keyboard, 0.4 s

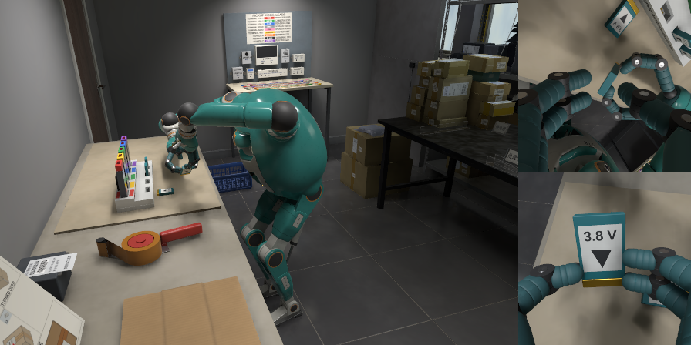R -310 543 1351, 30 69 -65, -90 -2 -44, 32, tips 0 -27 130, 12 22 131, -12 22 131. L -288 467 1269, -25 83 49, -73 -49 47, 24, tips 0 21 145, 12 -20 146, -12 -20 146. Base. Camera 637, -1 38 92, 100 3 0

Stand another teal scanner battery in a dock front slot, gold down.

R> x15 L> d8 f19 w24 i2 e17 j17 x1
